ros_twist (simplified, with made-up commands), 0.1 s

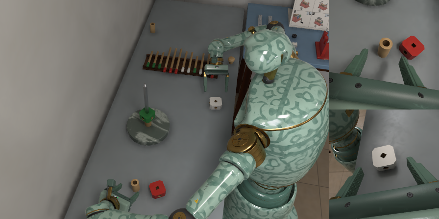R 365 -213 61, -33 72 -62, 91 42 0, 91. L 472 445 71, 1 -79 -62, -100 0 -1, 66. Base. Camera 88 863 1232, 29 -56 -77, -89 -45 -1

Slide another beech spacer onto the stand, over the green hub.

right_twist: {linear: {x: -0.036, y: 0.079, z: -0.065}, angular: {x: 0.00, y: 0.00, z: 0.00}}
right_gripper: {position: 0.091}
left_twist: {linear: {x: 0.000, y: -0.089, z: -0.072}, angular: {x: 0.00, y: 0.00, z: 0.00}}
left_gripper: {position: 0.066}
cmd_vel: {linear: {x: 0.000, y: 0.000}, angular: {z: 0.00}}
